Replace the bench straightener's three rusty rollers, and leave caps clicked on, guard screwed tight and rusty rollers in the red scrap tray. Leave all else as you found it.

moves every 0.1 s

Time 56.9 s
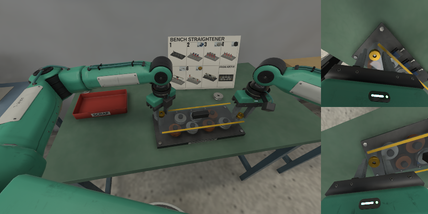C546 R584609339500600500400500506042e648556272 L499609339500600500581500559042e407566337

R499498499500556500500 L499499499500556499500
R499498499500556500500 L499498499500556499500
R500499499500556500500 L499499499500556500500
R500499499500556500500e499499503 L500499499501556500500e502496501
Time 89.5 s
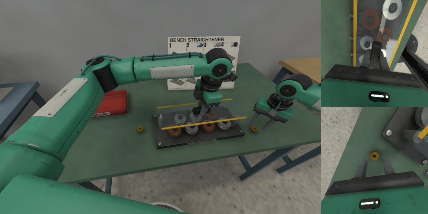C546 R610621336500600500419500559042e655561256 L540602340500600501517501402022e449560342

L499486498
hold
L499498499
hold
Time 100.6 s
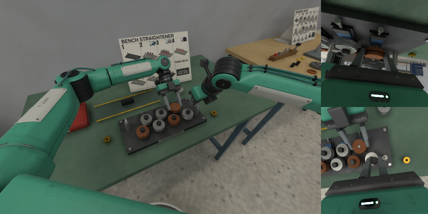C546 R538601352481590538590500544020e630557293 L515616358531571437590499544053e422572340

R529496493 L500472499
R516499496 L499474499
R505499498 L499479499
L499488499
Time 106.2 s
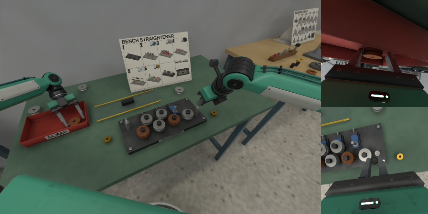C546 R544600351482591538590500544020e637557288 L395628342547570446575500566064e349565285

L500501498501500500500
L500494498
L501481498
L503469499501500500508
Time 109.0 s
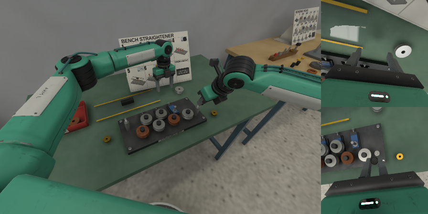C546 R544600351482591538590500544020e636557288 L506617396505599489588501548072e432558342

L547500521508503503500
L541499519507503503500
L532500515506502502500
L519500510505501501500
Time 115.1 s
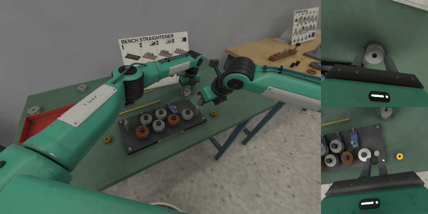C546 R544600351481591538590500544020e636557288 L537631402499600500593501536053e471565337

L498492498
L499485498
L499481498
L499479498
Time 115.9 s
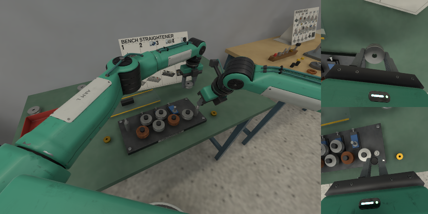C546 R544600351481591538590500544020e636557287 L537615402499600501593500536053e469558337

L499486498
hold
hold
L498498499
R501499500 L497498497
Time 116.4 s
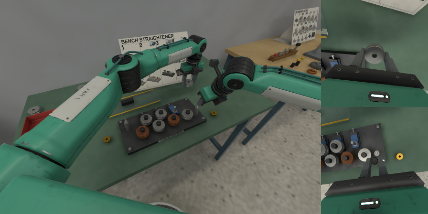C546 R544600351481591538590500544020e636557287 L537613402499600501593501536053e470556337

R513499503e500500500 L492496486500499499500e482496506
R528499506 L485494474499498499500e464494511
R540498509 L480492464499498500500e455494510
R545498510 L479492459499498500500e455494507
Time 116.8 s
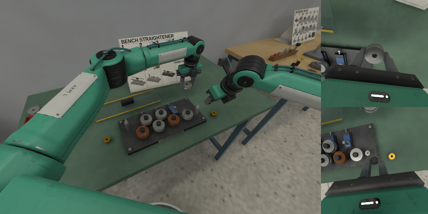C546 R555600353481591538590500544020e642557281 L532612393500600500592500538053e455554341

R539500509 L479494458499498500500
R529499507 L478493460499498500500
R515498504 L478492460499498500500
L478492459499497499500
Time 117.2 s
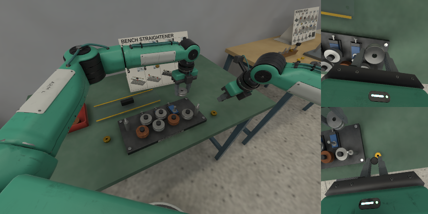C546 R568600357481591538590500544020e646558274 L523609375500600500591500541053e437551342

R499499499 L478492459e471496499
L479494461499498500500e475494498
L485502470
L491510481500499500500
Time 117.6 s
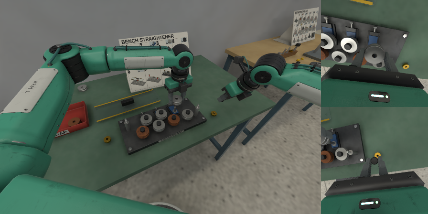C546 R569600357482591538590500544020e647558274 L516609360500600500590500544053e426550341

L496508491
L498502496
hold
hold
hold
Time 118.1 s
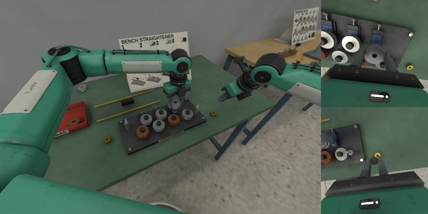C546 R568600357482591538590500544020e647558274 L515611358500600500590500544053e424551341

hold
L499498500
R498498499 L499498501
hold
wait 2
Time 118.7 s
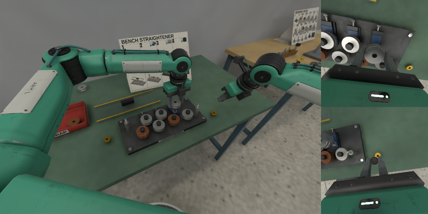C546 R568600357482591538590500544020e647558274 L515611358500600500590500544053e424552341

R499499499 L500502498
L501506498
L501507498
L500506499
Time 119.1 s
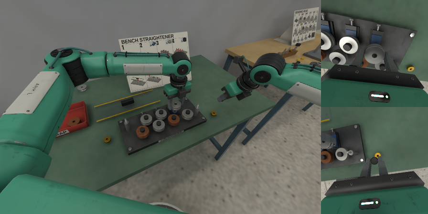C546 R568600357482591538590500544020e646558274 L516614358500600500590500544053e425553341

L499506499
L499506499500500500500
hold
hold
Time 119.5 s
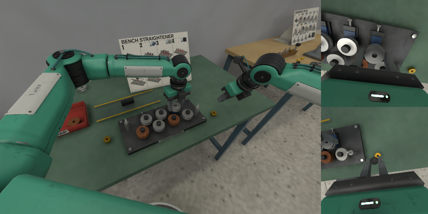C546 R568600357482591538590500544020e646558274 L516617358500600500590500544053e425554341

hold
hold
L499505499
L499511499
L499511499
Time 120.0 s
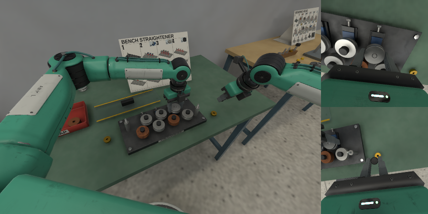C546 R568600357482591538590500544020e647558274 L516620358500600500590500544053e425556341

L500507499
L500503498
L499501498500500500515
L499501499500500500509
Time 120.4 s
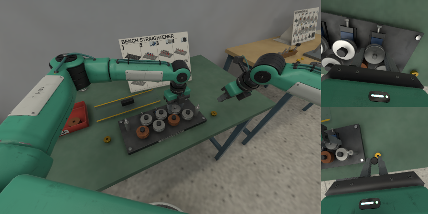C546 R568600357482591538590500544020e647558274 L516622358500600500590500544065e426557341

hold
hold
L499497499
L499487499
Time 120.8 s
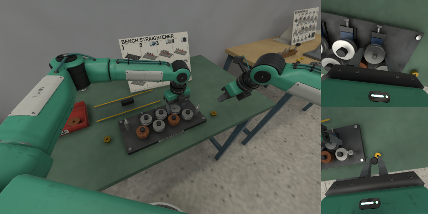C546 R568600357482591538590500544020e647558274 L516621358500600500590500544062e426557341

R496498499 L499476499e501488500
R484495498 L496470501e497482499
R468492497 L490469505
R454492498 L478476514
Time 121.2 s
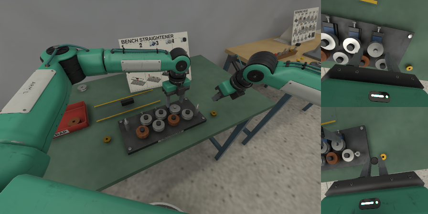C546 R561599357481591538590500544020e643557279 L514611359500600500590500544062e423551341

R446493498 L467482523
R442497497 L460487528
R443500497e467498535 L460488528
R445507497e464500534 L461489527
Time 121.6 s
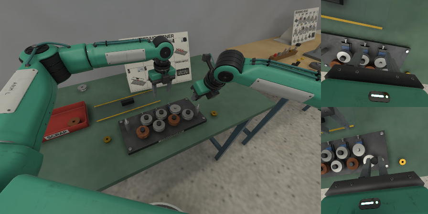C546 R536598356482591538590500544020e631556293 L497604371500600500590500544062e413549338

R450513497e466505530 L464490524
R460516497e470507523 L470492520
R472514497e480508515 L478494515
R486508498501500501500 L489496508e497500499
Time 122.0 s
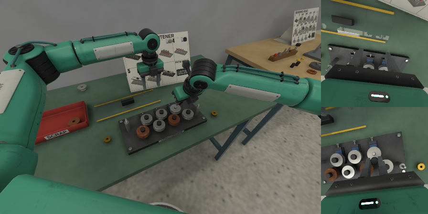C546 R521603355482591538590500544020e618558303 L486601379500600500590500544062e405548335

R496502499 Le500499500
hold
hold
hold
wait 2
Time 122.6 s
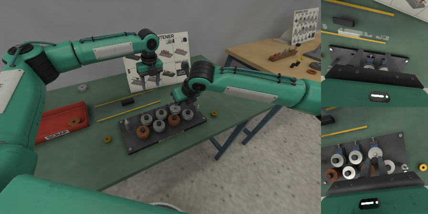C546 R520605355481590539590500544020e617558304 L485601379500600500590500544062e404548335

R501499499
L501499499
R501499499 L501499499
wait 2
R497507505
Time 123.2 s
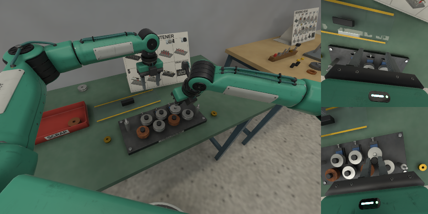C546 R520605355481590539590500544020e618558304 L485601379500600500590500544062e405548335

R494514511500500499500
R494516510
R496514506 L500499499
R499512502500500500500
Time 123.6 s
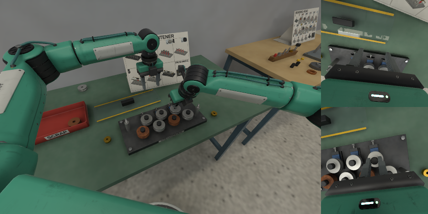C546 R518611359482591538590499544020e614562305 L485601379500600500590500544062e405548335

R500511500
R500510499
R500509499
R500507499
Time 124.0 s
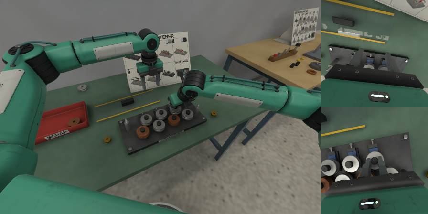C546 R518616360482591538590499544020e614565306 L485601379500600500590500544062e405548335

R500506499
R500507499
hold
R500506499
hold
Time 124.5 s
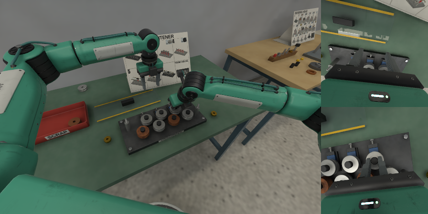C546 R518616360482590539590499544020e614565306 L485601380500600500590500544062e405548336

R500506499499499500514 L498499500
R500504499499499500510 L487499502
R500501500 L476499504
L471499505
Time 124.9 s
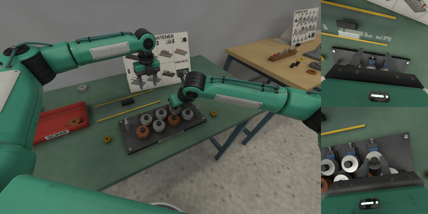C546 R518616360482591538590500544030e614565306 L482601380500600500590500544062e400548334

R499499499 L474499504
R500490499 L484499502
R500480498499500500504 L495499500500500500500
R500476492496500498500
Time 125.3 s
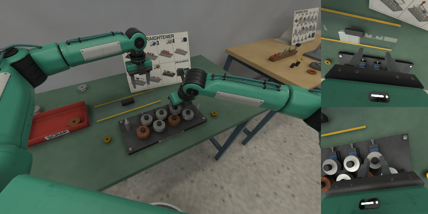C546 R518613359482591537590500544034e614563305 L473601382500600500590500544062e396549332

R498480484491500496500
R496490475484500492500
R496499468479500489500
R496502468478500489500e477491512 Le502502501
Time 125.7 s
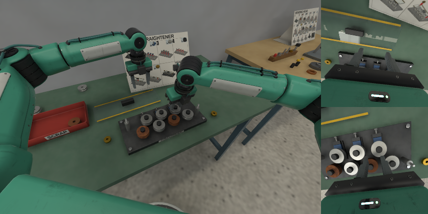C546 R516608350492598517590499544034e608558309 L473601382500600500590500544062e396549332

R497502472482500491500 Le501497500
R499501483489500495500
hold
hold
